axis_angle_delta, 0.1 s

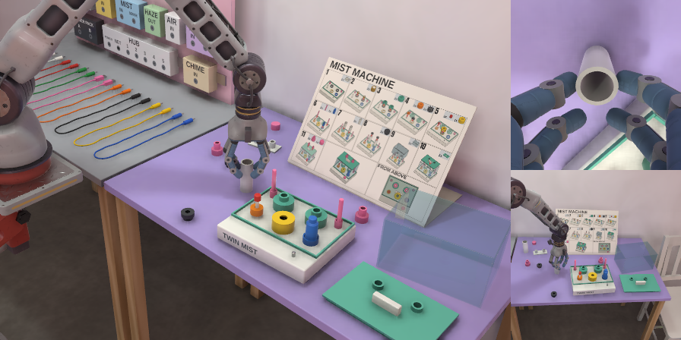R 687 -391 834, 0 0 -100, 69 -72 -1, 28, tips 18 -21 147, 18 24 147, -18 17 147, -18 -17 147. Base. Camera -265 -1258 1634, 64 56 -53, 67 -74 3

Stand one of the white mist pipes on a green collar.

position: 0.0 0.0 0.0; gripper: 1.1; thumb: 0.0 1.4 -0.4; index: 0.0 -2.0 -0.6; middle: 0.0 -1.4 -0.6; ring: 0.0 1.4 -0.6
base: 0.0 0.0 0.0
